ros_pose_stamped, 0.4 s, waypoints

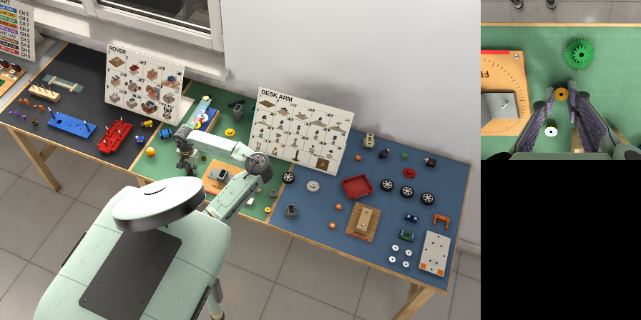R 622 236 21, 0 0 -100, 0 100 0, 23. Base. Camera -279 -469 1669, 51 26 -82, 41 -91 -3
pose: {position: {x: 0.6221, y: 0.2363, z: 0.0210}, orientation: {x: -0.002, y: 1.000, z: 0.000, w: 0.001}}
gripper: {position: 0.0227}
base: {forward: 0.0000, left: 0.0000, turn_left: 0.000}

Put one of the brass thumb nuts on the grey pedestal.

pose: {position: {x: 0.6242, y: 0.2210, z: 0.1488}, orientation: {x: -0.069, y: 0.998, z: 0.002, w: 0.001}}
gripper: {position: 0.0129}
base: {forward: -0.0001, left: -0.0003, turn_left: 0.000}
